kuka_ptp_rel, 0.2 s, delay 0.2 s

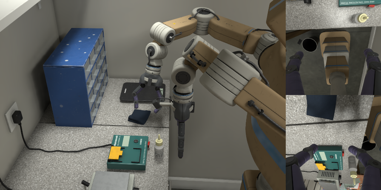R joints 102 42 -101 90 -69 12 -31, 473 -257 111, 16 27 -95, -98 16 -12, 65, tips 0 -41 146, 0 41 146. L joints 125 -8 -106 87 -71 35 -83, 346 15 192, 0 0 -100, 0 -100 0, 126, tips 0 75 146, 0 -74 147. Torso joints 526. Camera 392 769 836, 8 -84 -54, -100 -8 -2

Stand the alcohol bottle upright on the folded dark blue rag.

R: PTP_REL {A1 -3.08, A2 1.16, A3 3.07, A4 8.12, A5 3.56, A6 -4.80, A7 9.79}
R: GRIP(65.9)
